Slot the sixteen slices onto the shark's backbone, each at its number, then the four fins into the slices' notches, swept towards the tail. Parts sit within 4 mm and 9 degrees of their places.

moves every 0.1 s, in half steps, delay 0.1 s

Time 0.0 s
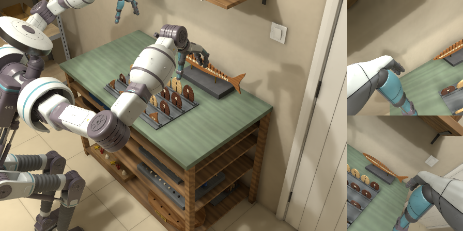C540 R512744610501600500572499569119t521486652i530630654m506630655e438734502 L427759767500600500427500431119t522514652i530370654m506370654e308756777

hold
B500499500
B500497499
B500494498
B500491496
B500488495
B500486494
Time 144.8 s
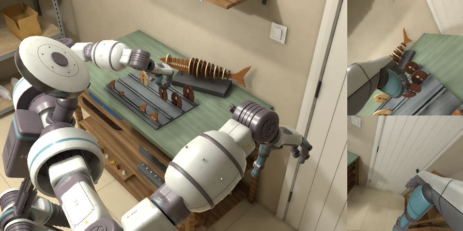C540 R568710442501600500591499541119t521486652i530630654m506630655e460697366 L479798657495598518414505449000t522452654i530431655m506432655e356761680

L492448578500538500500
L496456576498538500500
L500460576498536498500
L502464576500536498500
L504466576500536498500
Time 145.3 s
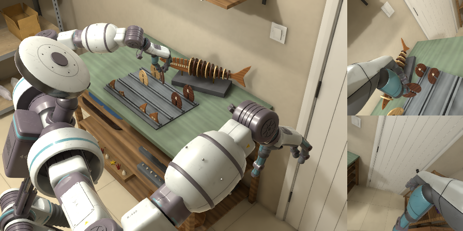C540 R568710442501600500591499541119t521486652i530630654m506630655e460697366 L478786676501598519402505480000t522452654i530431655m506432655e339749679

L506470576500538500500
L508474580500538500500
L512478582500536500500
L516482586500536500500e540508508
L520482588500536500500e558514510
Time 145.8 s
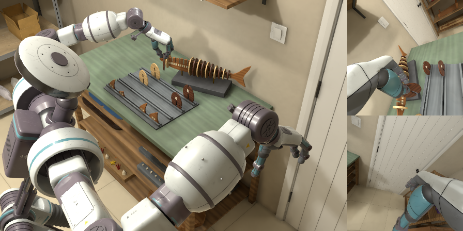C540 R568710442501600500591499541119t521486652i530630654m506630655e460697366 L480779697508598517401506514000t522452654i530431655m506432655e340748679

L524484592500534500500
L526492592500532500500
L526500582502526500500
L524504568502518500500
L518508550502510502500
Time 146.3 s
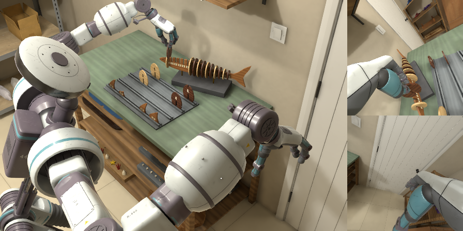C540 R568710442501600500591499541119t521486652i530630654m506630655e460697366 L487776720513598513409507541000t522452654i530431655m506432655e358754681

L512512534
L506516516
L502516506
hold
hold
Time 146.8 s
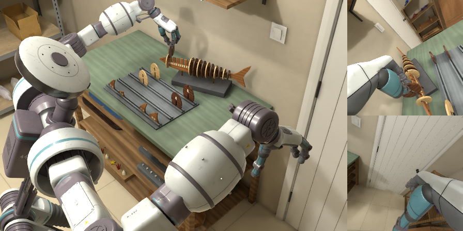C540 R568710442501600500591499541119t521486652i530630654m506630655e460697366 L489780726513598513410506543000t522452654i530431655m506432655e367756681

L500500498
hold
hold
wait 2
L500502500502502500500
L500502500502504498500
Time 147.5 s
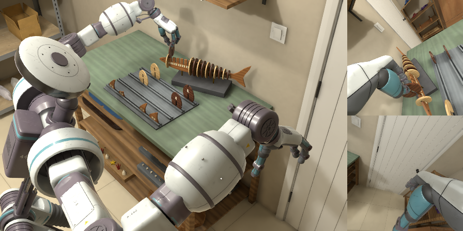C540 R568710442501600500591499541119t521486652i530630654m506630655e460697366 L489780726513598514410506543000t522452654i530431655m506432655e367756681

L498502500502506498500
L498502500502506498500
L500506500502506498500
L500512500502504500500
L500522500502502500500
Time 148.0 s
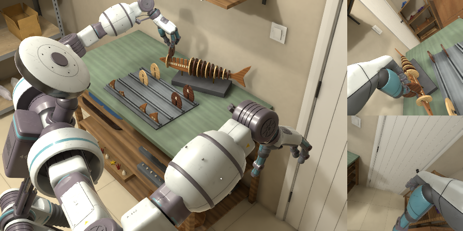C540 R568710442501600500591499541119t521486652i530630654m506630655e460697366 L489781726515598515412506548000t522452654i530431655m506432655e366756681

L500532500
L500532500
L500526500
L500522500e494500500
L500524500
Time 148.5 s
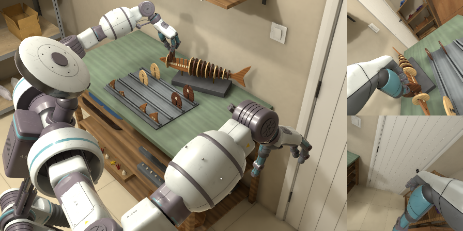C540 R568710442501600500591499541119t521486652i530630654m506630655e460697366 L489788726515598516413506548000t522452654i530431655m506432655e365759680

L500524500
L500524500
L500522500
L500522500
L500520500
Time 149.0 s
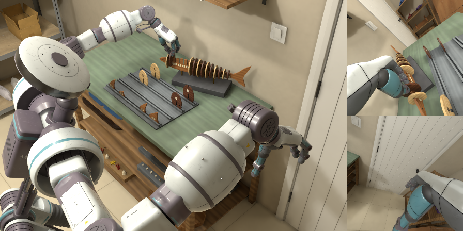C540 R568710442501600500591499541119t521486652i530630654m506630655e460697366 L489794726515598516413506548000t522452654i530431655m506432655e364760680

L500516500
hold
hold
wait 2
L500502500t501487496i500508497m500505498
Lt500496499i500503499m500502499
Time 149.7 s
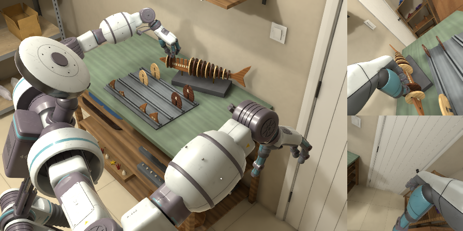C540 R568710442501600500591499541119t521486652i530630654m506630655e460697366 L489797726515598516413506548000t522452654i530431655m506432655e364761680

Lt500501500i500499500m500499500
hold
L500498500i500499500m500499500
L500494500t500501500i500499500m500499500
L500484500t500503500i500497500m500497500
